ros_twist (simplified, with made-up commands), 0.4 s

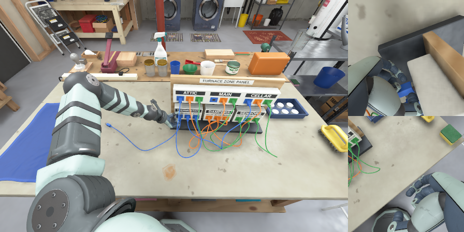R 464 -331 348, -20 79 -57, 58 -38 -72, 20, tips 14 17 90, 14 62 92, 5 37 62, -8 34 56. L 579 277 74, 84 -53 -11, 17 6 98, 14, tips 14 -21 90, 14 -58 91, 6 -36 62, -8 -34 56. Base. Head 31 49. Camera 120 42 677, 56 34 -75, 52 -86 0

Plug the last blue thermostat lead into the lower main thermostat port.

right_twist: {linear: {x: 0.000, y: -0.002, z: -0.001}, angular: {x: 0.00, y: 0.00, z: 0.00}}
right_gripper: {position: 0.020}
right_thumb: {thumb_x: 0.000, thumb_y: 0.000, thumb_z: 0.000}
right_index: {index_x: 0.000, index_y: 0.000, index_z: 0.000}
right_middle: {middle_x: 0.000, middle_y: 0.000, middle_z: 0.000}
right_ring: {ring_x: 0.000, ring_y: 0.000, ring_z: 0.000}
left_twist: {linear: {x: -0.042, y: -0.019, z: -0.005}, angular: {x: 0.18, y: -0.37, z: -0.02}}
left_gripper: {position: 0.014}
left_thumb: {thumb_x: 0.000, thumb_y: 0.000, thumb_z: 0.000}
left_index: {index_x: 0.001, index_y: 0.003, index_z: 0.000}
left_middle: {middle_x: -0.002, middle_y: 0.000, middle_z: 0.003}
left_ring: {ring_x: 0.000, ring_y: 0.000, ring_z: 0.000}
cmd_vel: {linear: {x: 0.000, y: 0.000}, angular: {z: -0.003}}
head: {pan: 0.00, tilt: 0.00}
